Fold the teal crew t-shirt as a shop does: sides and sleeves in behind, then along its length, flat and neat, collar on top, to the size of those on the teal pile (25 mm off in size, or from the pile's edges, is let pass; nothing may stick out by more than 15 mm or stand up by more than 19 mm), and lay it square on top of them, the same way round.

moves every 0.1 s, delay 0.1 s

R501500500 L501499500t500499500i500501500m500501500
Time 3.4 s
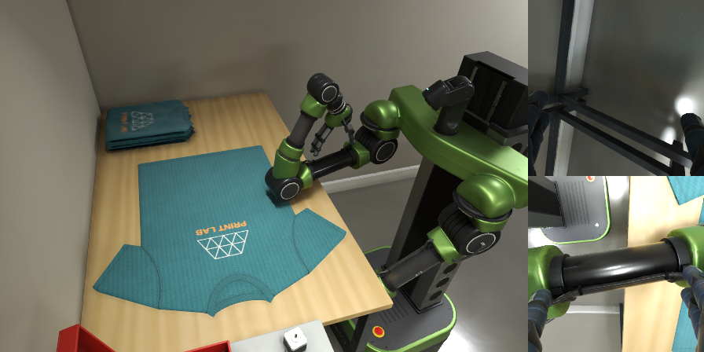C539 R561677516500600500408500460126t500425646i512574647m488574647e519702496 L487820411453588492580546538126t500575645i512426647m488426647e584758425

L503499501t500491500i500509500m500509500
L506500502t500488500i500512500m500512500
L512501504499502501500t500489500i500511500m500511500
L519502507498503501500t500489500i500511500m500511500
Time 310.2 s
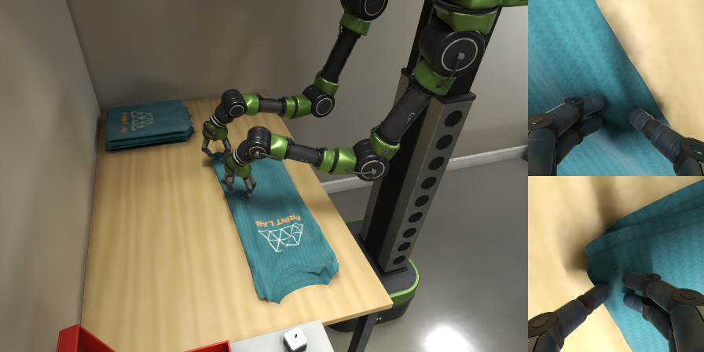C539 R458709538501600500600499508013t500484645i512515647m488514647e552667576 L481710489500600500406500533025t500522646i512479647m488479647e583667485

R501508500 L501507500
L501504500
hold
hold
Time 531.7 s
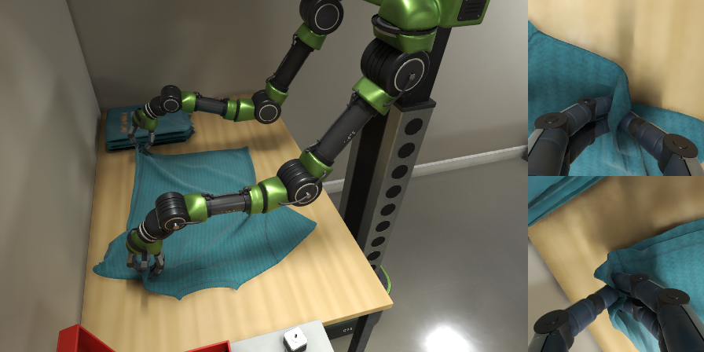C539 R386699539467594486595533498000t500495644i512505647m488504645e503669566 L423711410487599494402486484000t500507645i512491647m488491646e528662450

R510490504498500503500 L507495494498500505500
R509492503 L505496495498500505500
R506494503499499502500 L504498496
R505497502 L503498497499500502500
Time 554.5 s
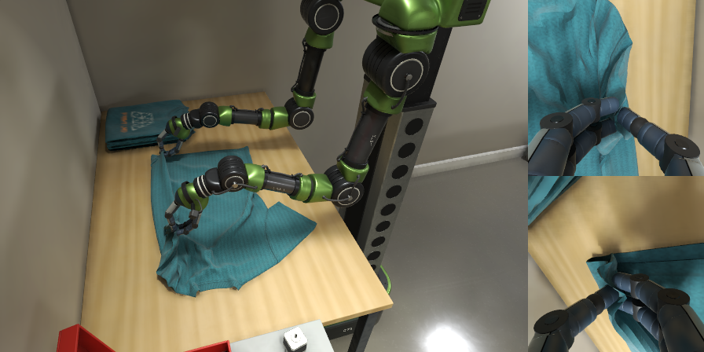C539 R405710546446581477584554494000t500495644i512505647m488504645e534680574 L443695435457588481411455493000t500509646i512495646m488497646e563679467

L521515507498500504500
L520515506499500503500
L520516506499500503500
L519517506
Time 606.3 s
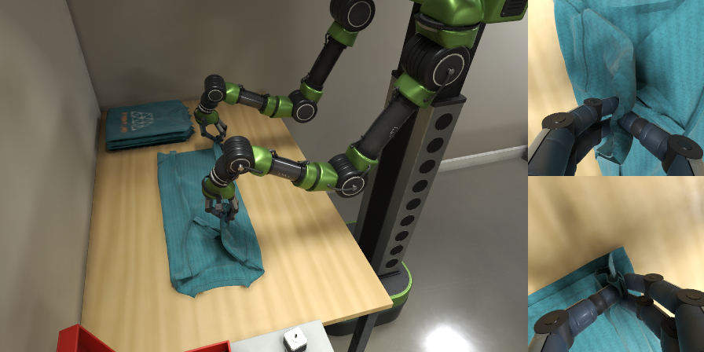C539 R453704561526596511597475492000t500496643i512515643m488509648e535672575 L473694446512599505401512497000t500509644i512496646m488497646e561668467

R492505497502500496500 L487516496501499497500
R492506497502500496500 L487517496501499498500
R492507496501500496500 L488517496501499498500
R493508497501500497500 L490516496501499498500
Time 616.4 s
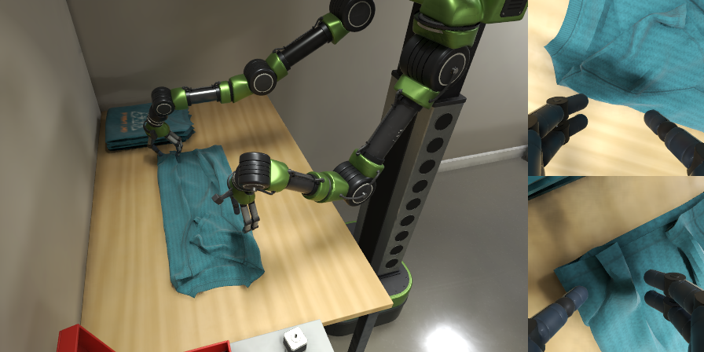C539 R410708544522597509597479493056t500463646i512536647m488536646e497638563 L488686438500600500449499586055t500537645i512464647m488464647e566669459

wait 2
R503498501
R505499501
R507499502500500499500
R509499503
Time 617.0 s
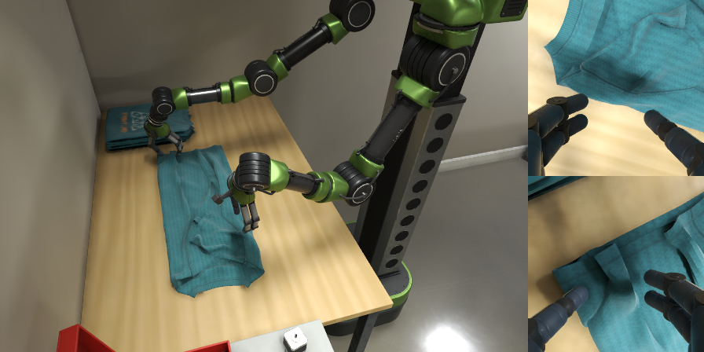C539 R411708544522597509597479493056t500463646i512536647m488536646e498639563 L488686438500600500449499586055t500537645i512464647m488464647e566669459

R511500504
R514500505
R516500506501500499500
R518500506
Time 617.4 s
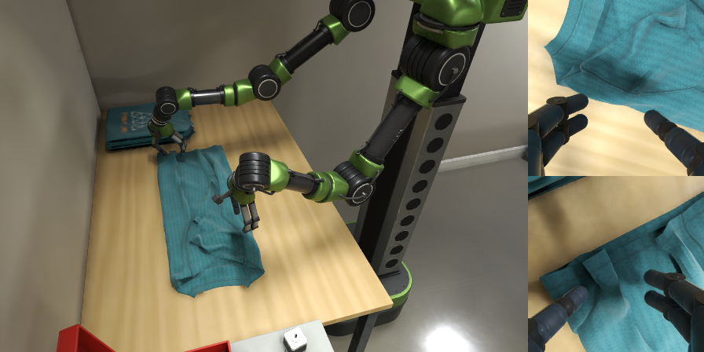C539 R415709546523597510597478493056t500463646i512536647m488536646e503645564 L488686438500600500449499586055t500537645i512464647m488464647e566669459

R518500506
R518501506500500499500
R518501506
R518501506500500499500
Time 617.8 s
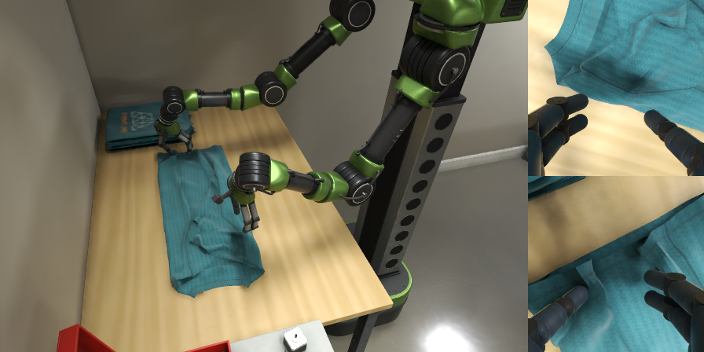C539 R420709548523597510597477493056t500463646i512536647m488536646e507650565 L488686438500600500449499586055t500537645i512464647m488464647e566669459

R518501506
R518501506501500498500
R517500505
R515500505
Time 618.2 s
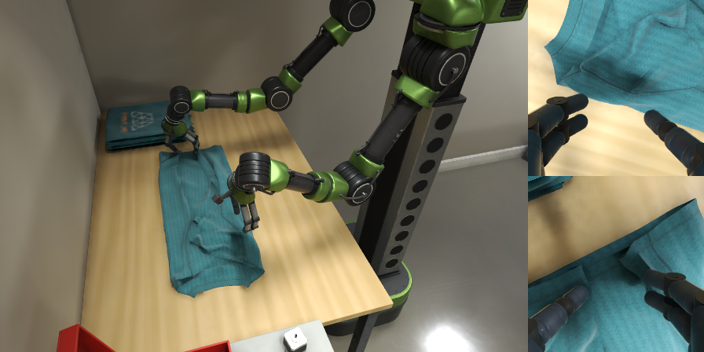C539 R426710550525596511597476492056t500463646i512536647m488536646e512656567 L488686438500600500449499586055t500537645i512464647m488464647e566669459

R513500504
R511500504
R508500503
R505500502
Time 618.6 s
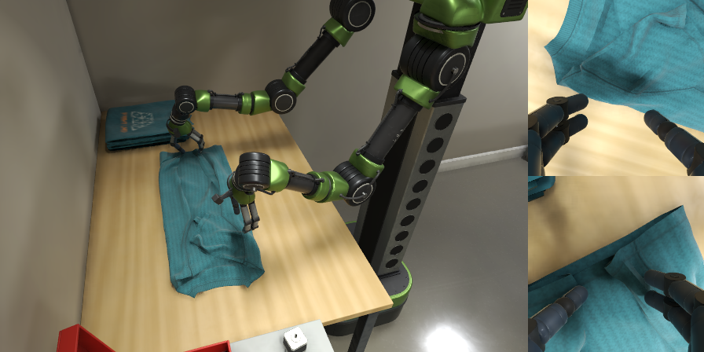C539 R431710551525596511597475492056t500463646i512536647m488536646e516660568 L488686438500600500449499586055t500537645i512464647m488464647e566669459

hold
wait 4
R501500500
hold
hold
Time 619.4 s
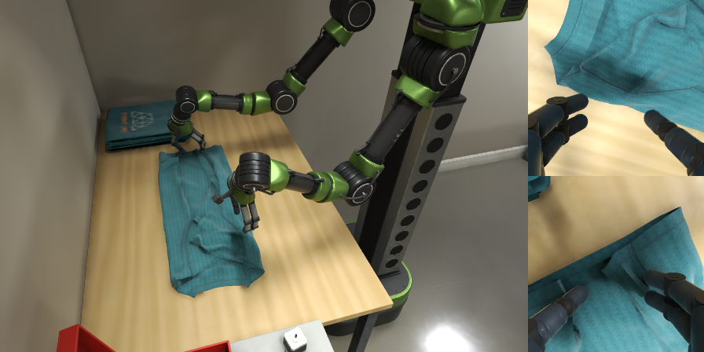C539 R431710551526596511597475492056t500463646i512536647m488536646e517660568 L488686438500600500449499586055t500537645i512464647m488464647e566669459

hold
R501498500
R501494500e498493499 L501494501e498494500
R501486501e498485499 L501486501e498486500
R501477501e497477499 L501477501e498478499
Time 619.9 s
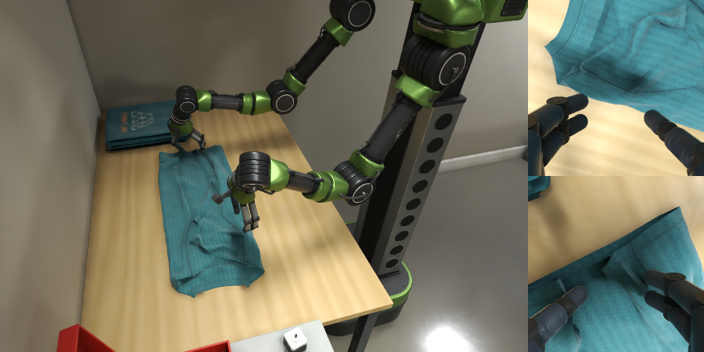C539 R431709551526596511597475492056t500463646i512536647m488536646e517660568 L488685438500600500449499586055t500537645i512464647m488464647e566669459

R501470501e497473499 L501470500e497473499
R501468500e497472499 L501468500e496472499
R501470500e497472499 L501470500e497473499
R501474500e498473499 L501474501e498474500
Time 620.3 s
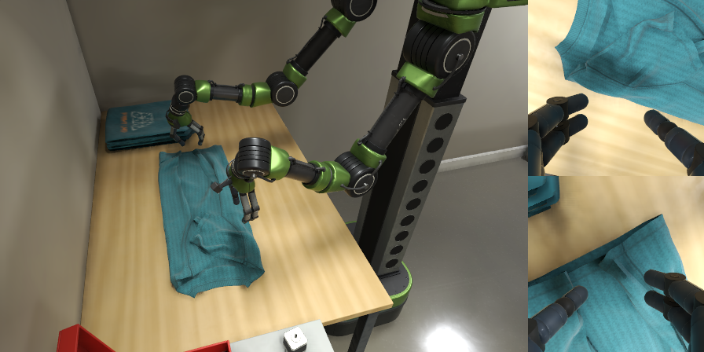C539 R431699551525596511597475492056t500463646i512536647m488536646e517652568 L488675438500600500449499586055t500537645i512464647m488464647e566660459

R501479501e498473500 L501480501e500475501
R501487501e498480500 L501488501e501482501
L501495500
hold
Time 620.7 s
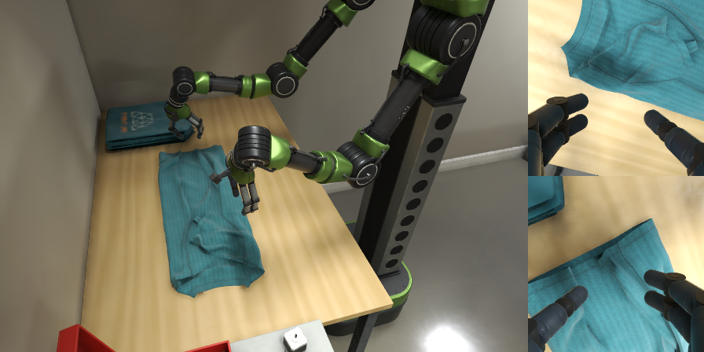C539 R431692551526596511597475492056t500463646i512536647m488536646e517643568 L488669438500600500449499586055t500537645i512464647m488464647e566652459

hold
hold
hold
hold
B506500500
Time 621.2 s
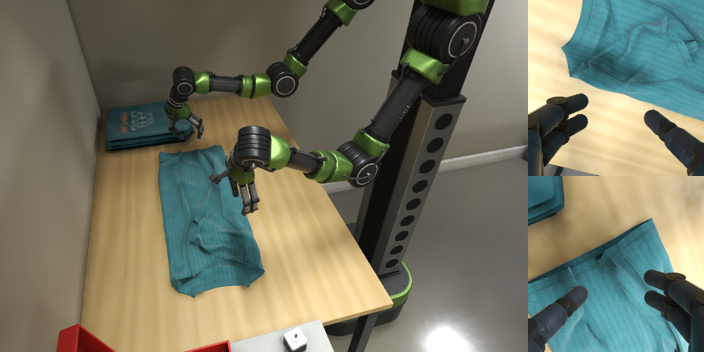C539 R431692551526596511597475492056t500463646i512536647m488536646e517642568 L488669438500600500449499586055t500537645i512464647m488464647e566651459

B517500500
B528500500
B537500500
B541500500
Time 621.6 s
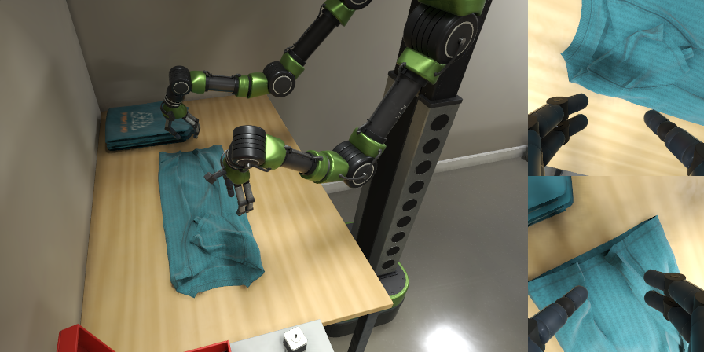C539 R424692549525596511597476492056t500463646i512536647m488536646e506642565 L481669436499600500449499586055t500537645i512464647m488464647e556651455

B541500500
B536500500
B527500500
B514500500
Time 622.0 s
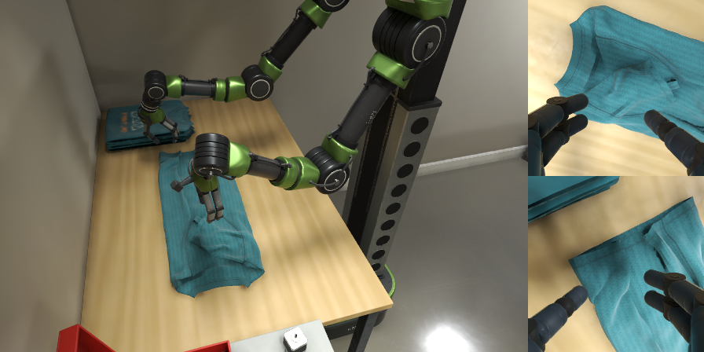C539 R406693543526596511597475492056t500463646i512536647m488536646e492643561 L463670430500600501449500586055t500537645i512464647m488464647e541652451

hold
hold
hold
hold
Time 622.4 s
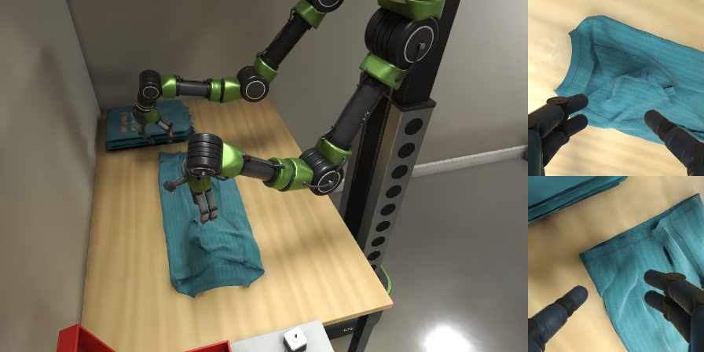C539 R406692543525596511597476492056t500463646i512536647m488536646e491643560 L463669430499600500449499586055t500537645i512464647m488464647e541652451

hold
hold
hold
hold
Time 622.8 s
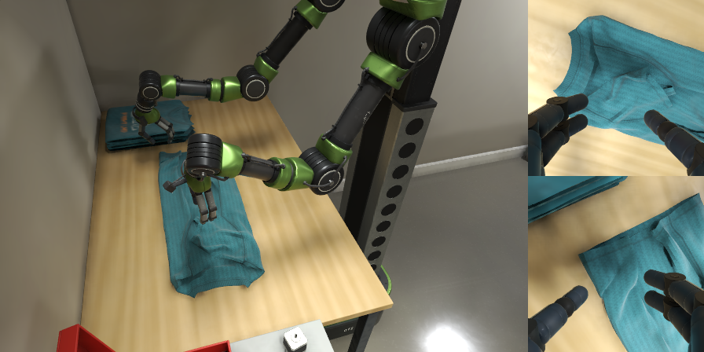C539 R405693543526596511597475492056t500463646i512536647m488536646e491642560 L462669430500600500449499586055t500537645i512464647m488464647e540651451

hold
hold
hold
hold
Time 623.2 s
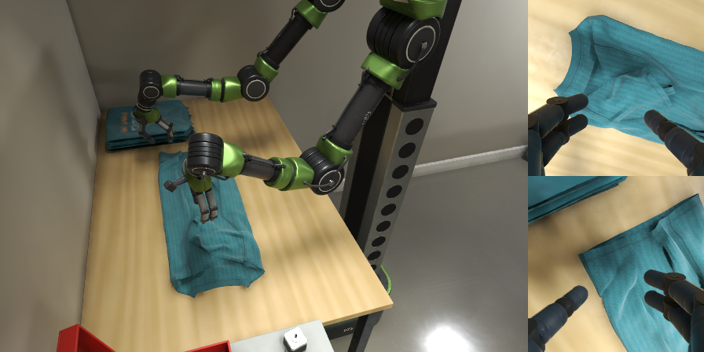C539 R405692543525596511597475492056t500463646i512536647m488536646e491643560 L462669430500600500449499586055t500537645i512464647m488464647e540652451

R501500500500501501500t500496500i500504500m500504500 L499500502t500504500i500496500m500496500
R501499500500502501500t500494500i500506500m500506500 L498501504t500506500i500494500m500493500
R502500500500505502500m500506500 L494504507t500506500i500494500
R501500499500508503500 L490507509
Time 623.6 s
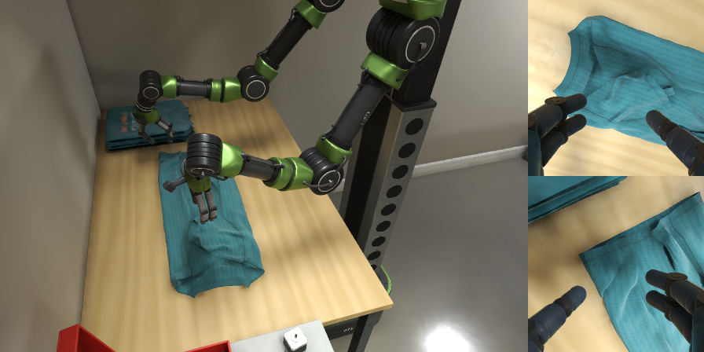C539 R405693543525596511597476491062t500460646i512539647m488539646e491643560 L462669430500600500449499586061t500540645i512461647m488461647e540651451

R501502498500511504500 L485510513
R501503497500513506500 L481513516
R501504497501516507500 L478515518500499500500
R502504497501517507500 L477517520
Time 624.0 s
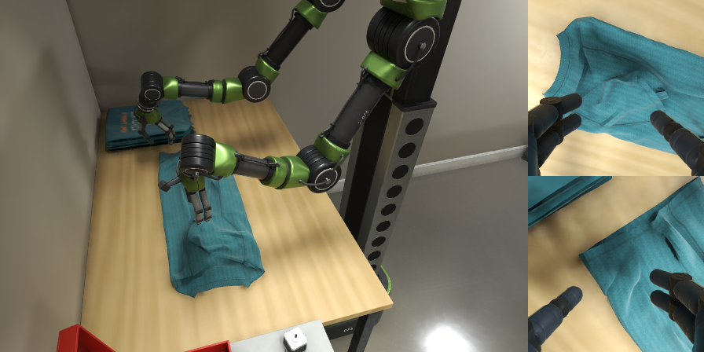C539 R405694542521598507596481477068t500457646i512542647m488542646e493644560 L456674435500600501449500586068t500543645i512458647m488458647e537651453

R501504496500518507500 L477518520
R501505496500519507500 L477519520
R501506496500519508500 L478520519
R501507496501519508500 L478520518
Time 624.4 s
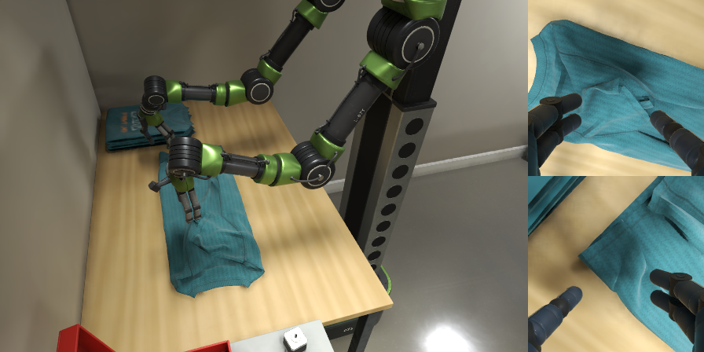C539 R405695541515599504590488459068t500457646i512542647m488542646e495645559 L448679441500600500449500586068t500543645i512458647m488458647e535649455

R501507496501518507500 L479520518
R500507495500518505500 L479520518500499501500
R500507495500517504500 L479522518
R500508494500517503500 L478523518
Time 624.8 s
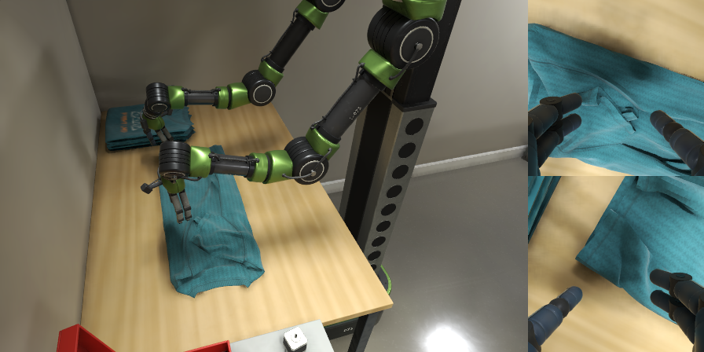C539 R404698539506600502578496437068t500457646i512542647m488542646e496645557 L439688448500600501448500585068t500543645i512458647m488458647e529647457

R500509493500517503500 L478524519
R500509493500517503500 L479524518
R499509494500517503500 L481524517
R500510495499517502500 L484523514
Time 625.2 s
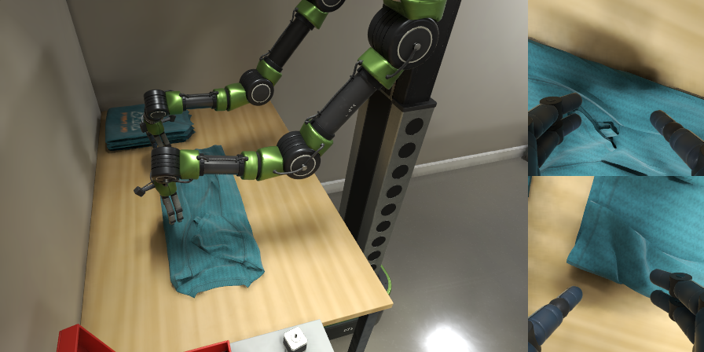C539 R404702536503600501563499422068t500457646i512542647m488542646e493643555 L431697455500600500448500585068t500543645i512458647m488458647e524643459

R500511496499516502500 L489522511
R501511498499515502500 L493520507
R501511499500510502500 L497518503
R502511500500506501500 L500517501
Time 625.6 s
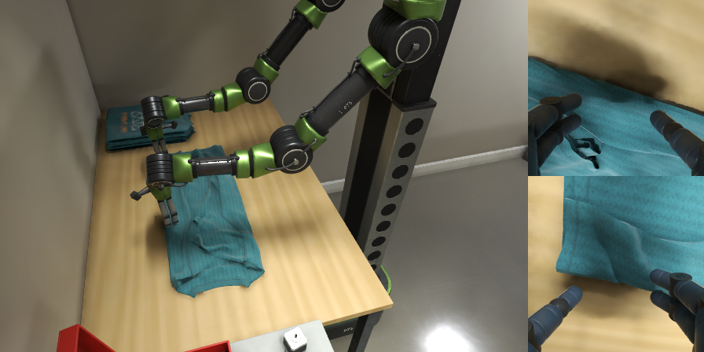C539 R403705535501600500548500412068t500457646i512542647m488542646e491641553 L427704458500600500448500585068t500543645i512458647m488458647e521641460

R501512500 L501516501
R501512500 L501515500
R501512500 L501513500
R501512500 L501512500
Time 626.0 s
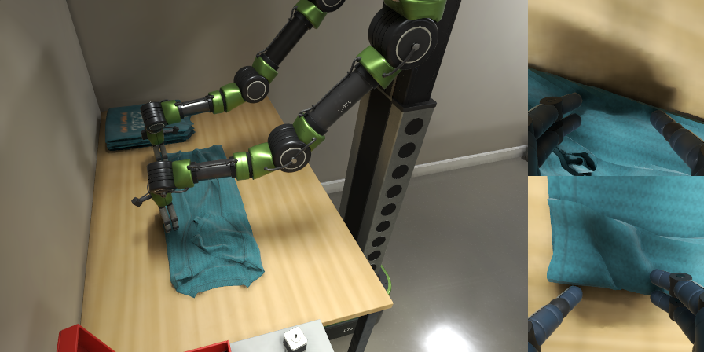C539 R403710535500600500544500410068t500457646i512542647m488542646e490640553 L426710458500600500448500585068t500543645i512458647m488458647e520640460

R501510500500501500500 L502509500
R501508501 L502507501
R501505501 L502505501
R501503501
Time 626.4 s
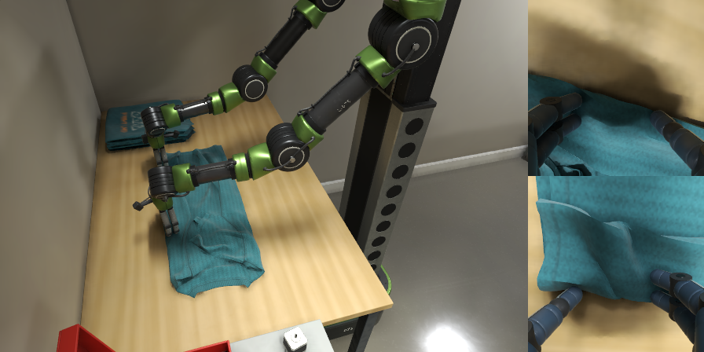C539 R403714535500600500543500410068t500457646i512542647m488542646e489638552 L426714458500600500448500585068t500543645i512458647m488457647e519639460

hold
R501502500 L502503500
hold
Lm500501500
Ri500501500
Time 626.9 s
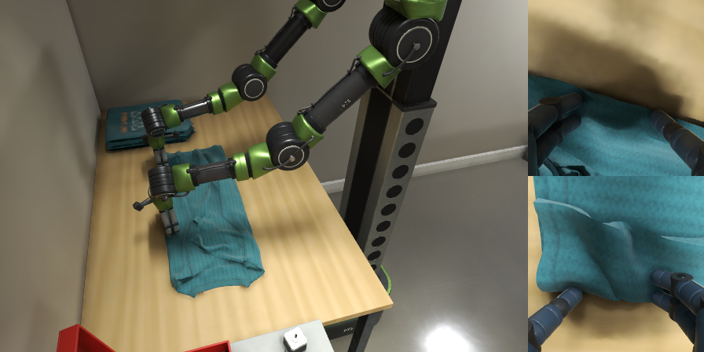C539 R403715535500600499543499410068t500457646i512542646m488542646e488638552 L426714458500600500448500585068t500543645i512458647m488458646e518638460

hold
R502500500 L502502501
R502499500501499500500m500500501 L502500501i500499500
R502497500501498500500 L502498500
R502494499501497500500 L502495499
R503490498500496501500 L503492498
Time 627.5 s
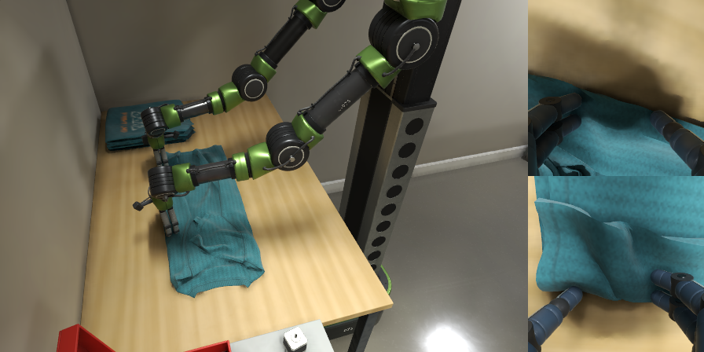C539 R403714535500600500543500410068t500457646i512542646m488542647e489638552 L426714458500600500448500585068t500543645i512458647m488458647e518639460

R503487497500495501500 L503489497500500500500
R504487495500495501500m500500499 L504488495
R504487492501495500500 L504487492
R504488488501496500500 L506488487m500499500
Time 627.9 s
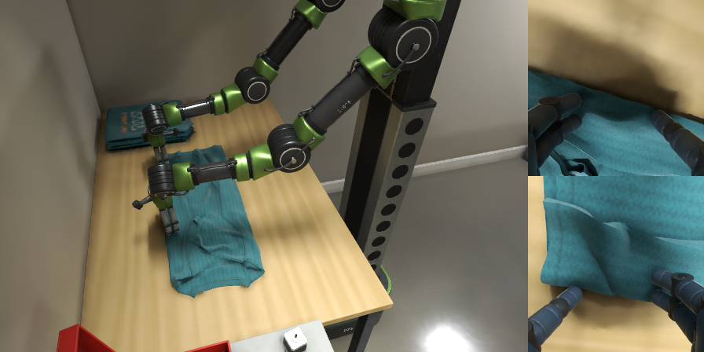C539 R404711534500600500548500412068t500457646i512543646m488542647e491641553 L427711457500600500448500585068t500543645i512457647m488458647e520640459

R506488482500497500500 L507488482
R508489473500498500500 L510489474
R511490466 L513490467
R512492461 L515493462
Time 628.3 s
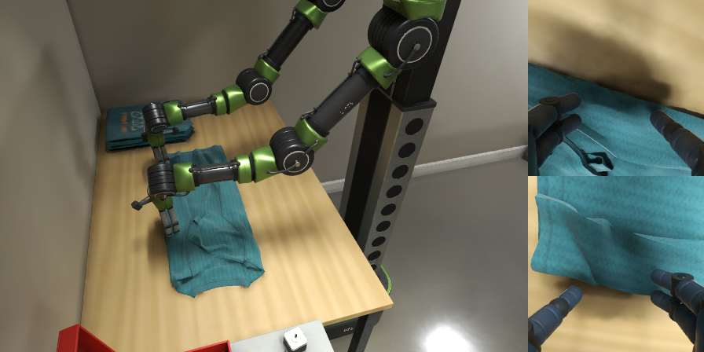C539 R405707528500600500552501415068t500457646i512543646m488542646e493641550 L428707451500600500448500585068t500543645i512457647m488458647e522641457

R513495459 L515495460
R513498457 L515499458
R514502456 L516501457
R513504457 L516504458
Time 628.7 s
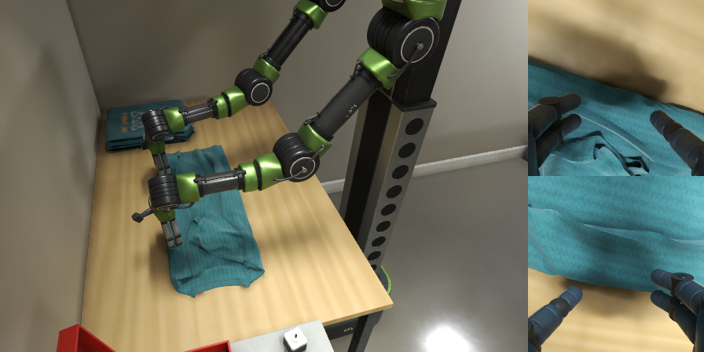C539 R410705513500600501552501415068t500457646i512543646m488542646e492637543 L434706437500600500448500585069t500543645i512457647m488458647e524642451

R512506462 L515506462
R509507472 L511508472
R506508483 L507509483
R504510492 L504510492500500500500
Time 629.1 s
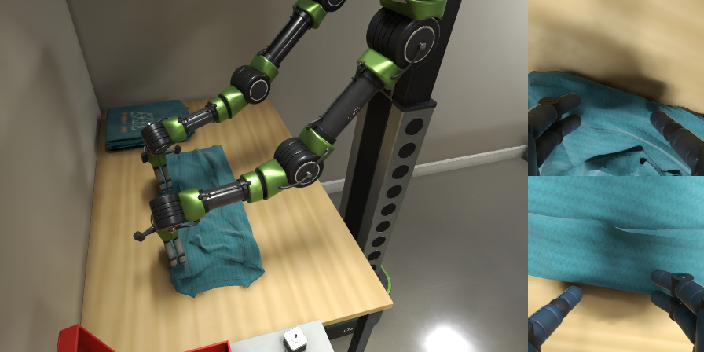C539 R413708499500600501552501415068t500457646i512543646m488542646e490630534 L438708423500600500448500585069t500543645i512457647m488458647e525641445

R502511496 L503510496
R502512499 L502511498
R502511499 L502512499
R502509500 L501511500
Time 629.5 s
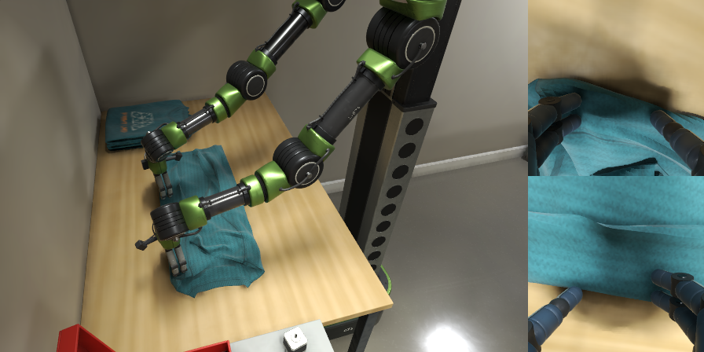C539 R414713496500600501552501415068t500457646i512543646m488542646e486623530 L439713420500600501448500585069t500543645i512457647m488458647e524639443

R503506501e486471490 L501509500
R503503503e494487496 L501507501
R504502503i500500501e502506503 L501507501i500501500
Rm500501501e505512505 L501507501m500500501
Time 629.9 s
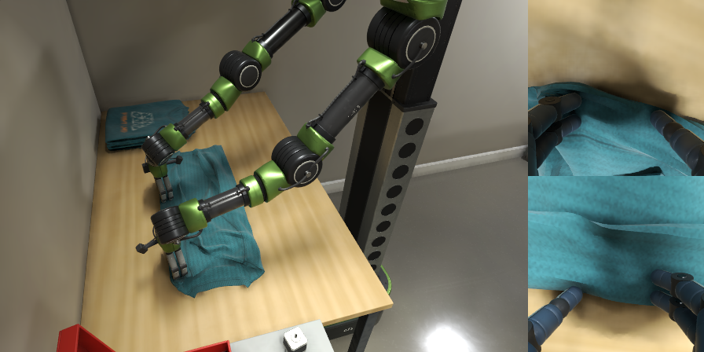C539 R414714496500600501552501415068t500457646i512542646m488542646e483616527 L439714420500600500448500585068t500544645i512458646m488458646e524638443

Re504509504
R503502502500500500500e502504502
Re501501501 Lm500500502
hold
